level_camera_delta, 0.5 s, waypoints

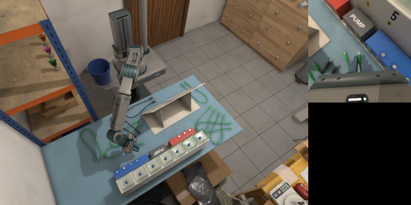R -88 1187 401, 50 86 -4, -8 0 -100, 11. Base. Camera 1266, 2 84 53, 100 -2 0

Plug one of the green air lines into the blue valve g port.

R418480446500570500489 B500500500
